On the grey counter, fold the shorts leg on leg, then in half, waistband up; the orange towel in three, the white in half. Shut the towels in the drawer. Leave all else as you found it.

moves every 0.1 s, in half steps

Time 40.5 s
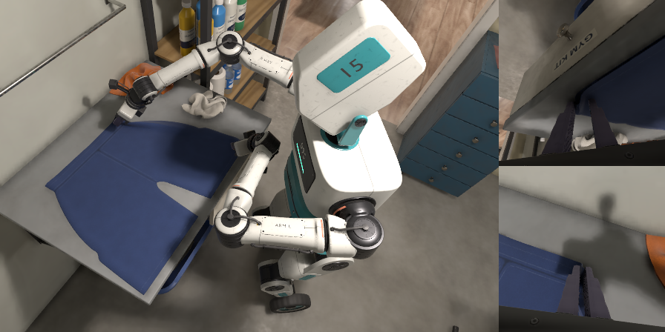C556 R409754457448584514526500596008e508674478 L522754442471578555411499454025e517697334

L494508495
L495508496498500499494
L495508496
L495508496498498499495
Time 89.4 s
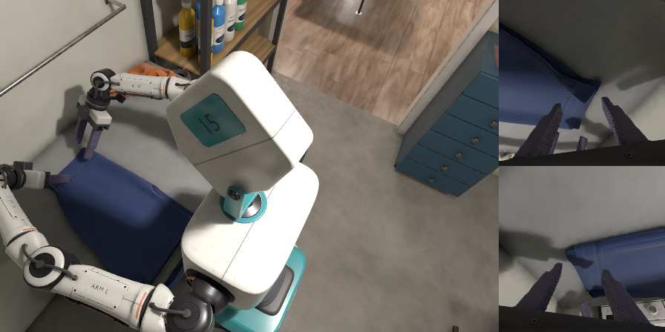C556 R390745417463583459565491425070e488682429 L377746389513583554401509509071e423688301

R500510500 L497510500
R498512499 L500510500
R498512499 L500510500
R500512500500500497500 L500510500500500497500
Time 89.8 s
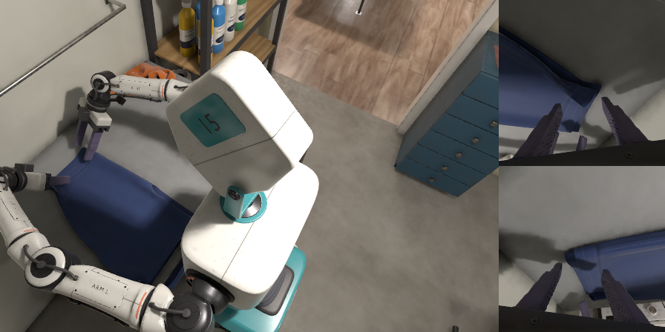C556 R390748416464583458565491425070e487684428 L377748389513583554401509509071e423689301

R500512503 L500510500
R499512502498500499500 L500512500
R499510502 L498512499
R498510499 L500512500
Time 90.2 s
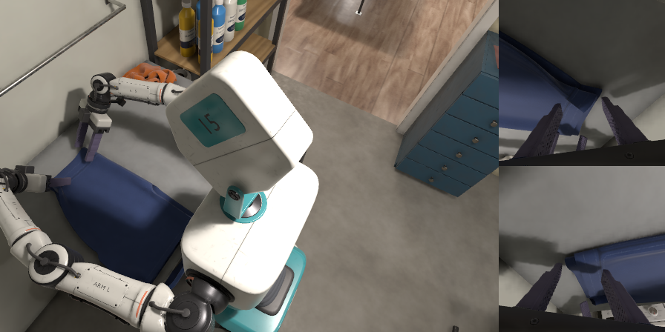C556 R390750417465583457565489425070e485686424 L377750389514583554401511509071e424690303

R498512499 L499512502501500498500
R499512502498500499500 L499510502500500497500
R499510502 L500510500
R500508497 L500508500
